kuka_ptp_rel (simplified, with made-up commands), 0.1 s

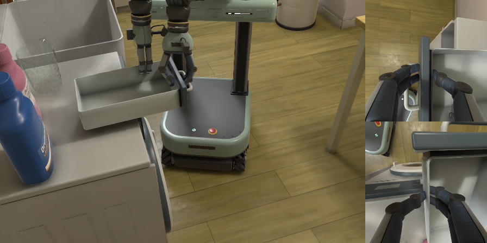R joints -4 101 117 -3 -90 -21, 625 -136 935, 20 -3 -98, 88 43 17, 0, tips 0 -6 144, 12 7 146, -12 7 146. L joints -18 100 181 -5 -81 132, 697 -15 947, 34 -2 -94, 38 -91 16, 17, tips 0 16 145, 12 -18 146, -12 -18 146. Torso joints 562. Camera 1557 167 1596, -72 -15 -68, -15 99 -5

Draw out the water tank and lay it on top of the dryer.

R: PTP_REL {A1 2.29, A2 -0.02, A3 -2.2, A4 0.49, A5 0.31, A6 -2.28}
R: GRIP(0.3)
L: PTP_REL {A1 -1.87, A2 -0.13, A3 6.2, A4 -0.63, A5 -0.07, A6 1.88}
L: GRIP(2.4)
